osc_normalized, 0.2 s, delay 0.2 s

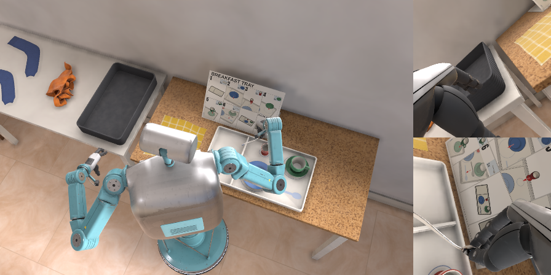R 294 -474 122, -20 -2 -98, 97 10 -20, 0, tips 15 38 124, 22 51 126, 5 52 125. L 299 371 133, 23 -11 -97, -88 40 -26, 96, tips 15 12 123, 21 -106 124, 4 -106 125. Base. Camera -541 -95 1847, 45 -5 -89, -18 -98 -4

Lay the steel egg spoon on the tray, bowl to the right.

[0.000, 0.000, 0.000, 0.000, 0.000, 0.000, 1.00, 0.000, 0.000, 0.000, 0.000, 0.000, 0.000, 0.000, 0.000, 0.000, 0.000, 0.000, 0.000, 0.000, 0.000, 0.000, -1.00, 0.000, 0.000, 0.000, 0.000, 0.000, 0.000, 0.000, 0.000, 0.000, -0.075, -0.030, -0.190]
